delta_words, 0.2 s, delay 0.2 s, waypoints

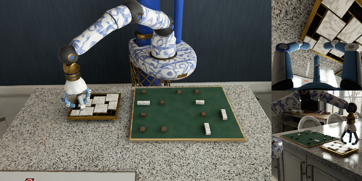R -278 644 831, 0 100 -1, 100 0 -5, 41, tips 0 -28 133, 25 14 133, -25 14 133. Base. Camera 694, -3 56 82, 100 5 0

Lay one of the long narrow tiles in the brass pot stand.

R right 88 up 4 away 17 tipaway 0 close 10t500505500i496497500m504498500 B500500500
